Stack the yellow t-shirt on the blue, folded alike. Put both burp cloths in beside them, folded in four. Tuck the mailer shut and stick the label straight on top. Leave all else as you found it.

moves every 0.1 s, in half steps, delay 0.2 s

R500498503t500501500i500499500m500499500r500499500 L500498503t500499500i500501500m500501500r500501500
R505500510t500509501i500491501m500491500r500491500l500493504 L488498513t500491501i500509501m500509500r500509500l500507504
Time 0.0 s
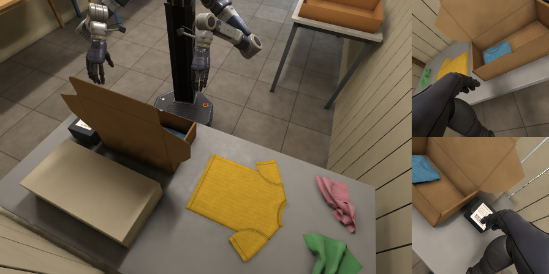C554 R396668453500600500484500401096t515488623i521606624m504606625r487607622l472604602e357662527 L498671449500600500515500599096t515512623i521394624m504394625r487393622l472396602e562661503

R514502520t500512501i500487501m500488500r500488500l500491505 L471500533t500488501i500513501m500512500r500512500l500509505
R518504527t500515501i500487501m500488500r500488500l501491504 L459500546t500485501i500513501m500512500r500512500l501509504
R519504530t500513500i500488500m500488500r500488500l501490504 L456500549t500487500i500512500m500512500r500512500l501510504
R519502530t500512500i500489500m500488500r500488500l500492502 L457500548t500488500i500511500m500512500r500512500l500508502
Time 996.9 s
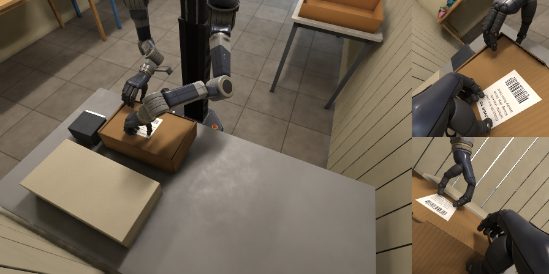C554 R430690427477581446469441425060t515509625i521584626m504584625r488585621l472587609e423690544 L444686386503600499592497460040t515481624i521426625m504426625r488425622l473423609e521656419

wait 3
R499502501
R499504501
R499506501
R500506500 Lm500492502
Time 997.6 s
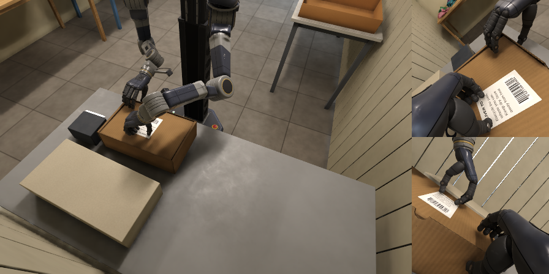C554 R430691427477581446469441425060t515509625i521584626m504584625r488585621l472587609e423690545 L444686386503600499592497460040t515481624i521426625m504426625r488425622l473423609e521656419

R500506500
R501504501
R500504503
R499506501500498500500
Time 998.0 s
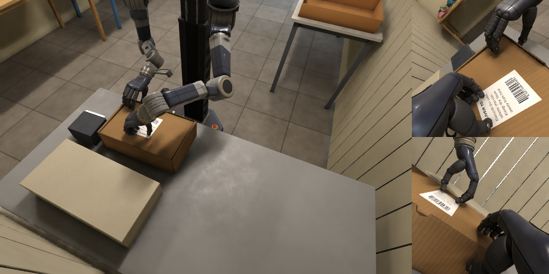C554 R430692427477581446469441426060t515509625i521584626m504584625r488585621l472587609e423690545 L444686386503600499592497460040t515481624i521426625m504425625r488425622l473423609e521656419

R499506501
R499506501 Lm500493503
R500504500
R500506500
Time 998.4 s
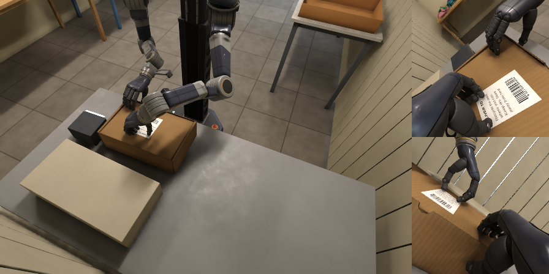C554 R430693427478581445469441425060t515509625i521584626m504585625r488585621l472587609e423690546 L444686386503600499592496460040t515481624i521426625m504425625r488425622l473423609e521656419

R500508500
R499510501i499500500m500499500
hold
hold
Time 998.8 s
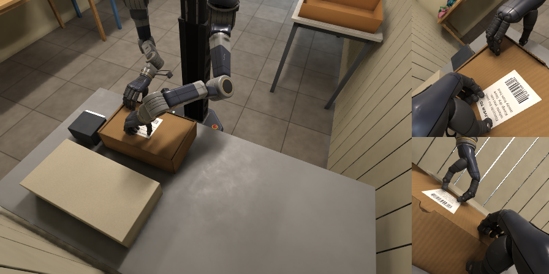C554 R430694427477580445470440426061t515509625i521585625m504586625r488585621l472587609e423690546 L444686387503600499592497460040t515481624i521426625m504426625r488425622l473423609e521656419

Rm500497500
hold
L500508503500502497500
L501508501498506496500
Ri500499500m500496501 L501508501500512494500
L499508501500514494500
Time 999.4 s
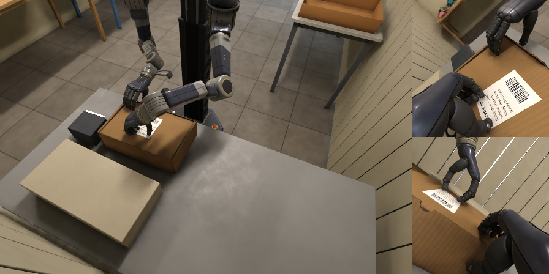C554 R430694427477580445470440426061t515509625i521585625m504586625r488585621l472587609e423690547 L444686386503600498591496459040t515481624i521426625m504425626r488425622l473423609e521656419

L500508503500514494500
L500508503498514493500
L500508503498514493500
Rm500496501 L501508501500512494500
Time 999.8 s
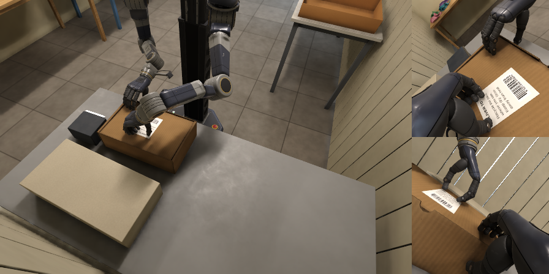C554 R430694427477580444470440426061t515509625i521584625m504585625r488585621l472587609e423690547 L444685386505600497587494451041t515481624i521426625m504425626r488425622l473423609e518653418

Rm500495500 L501508501500510494500
hold
Ri501499500
L503506503500502497500m501495501
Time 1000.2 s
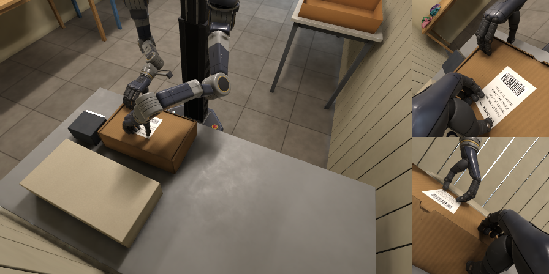C554 R430694427477580444470440426061t515509625i521584625m504585626r488585621l472587609e423690547 L444685386507600495582491444041t515481624i521426625m504424626r488425622l473423609e516651417

hold
L501506501
Rm500495500 Lm500497501
hold
Ri499500500
L503506503m500498501
L505506510
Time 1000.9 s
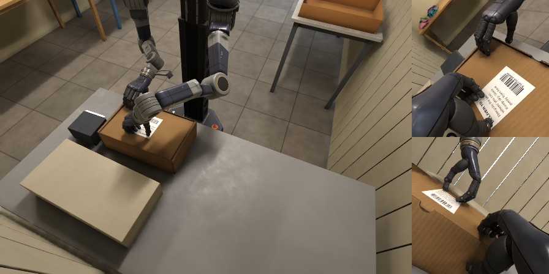C554 R430694427477580444470440426061t515509625i521584625m504585625r488585621l472587609e423690547 L444685386507600495582491443041t515481624i521426625m504423625r488425622l473423609e516651417

Rm500494500 L508508515m501499501
L509508516
L509508516m501499502
L509506516
